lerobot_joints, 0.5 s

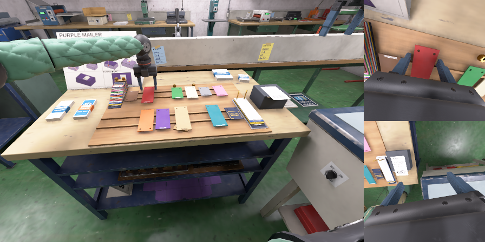R joints 1 113 14 92 113 -103 7, 599 -718 308, 0 0 -100, 0 -100 0, 110. L joints 101 20 -100 80 101 -86 51, 881 -17 31, 0 0 -100, -14 -99 0, 66. Torso joints 473. Camera 143 -25 401, 74 -18 -65, -24 -97 0
{"right_j1.pos": 0.7, "right_j2.pos": 112.6, "right_j3.pos": 14.0, "right_j4.pos": 91.7, "right_j5.pos": 113.4, "right_j6.pos": -102.5, "right_j7.pos": 7.0, "right_grip.pos": 100, "left_j1.pos": 101.0, "left_j2.pos": 20.2, "left_j3.pos": -99.9, "left_j4.pos": 80.2, "left_j5.pos": 101.1, "left_j6.pos": -85.6, "left_j7.pos": 50.6, "left_grip.pos": 60, "t1.pos": 472.9}

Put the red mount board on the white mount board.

{"right_j1.pos": 0.7, "right_j2.pos": 112.6, "right_j3.pos": 13.9, "right_j4.pos": 91.7, "right_j5.pos": 113.4, "right_j6.pos": -102.5, "right_j7.pos": 7.0, "right_grip.pos": 100, "left_j1.pos": 100.7, "left_j2.pos": 20.3, "left_j3.pos": -99.9, "left_j4.pos": 80.6, "left_j5.pos": 100.5, "left_j6.pos": -85.1, "left_j7.pos": 50.9, "left_grip.pos": 49, "t1.pos": 472.9}
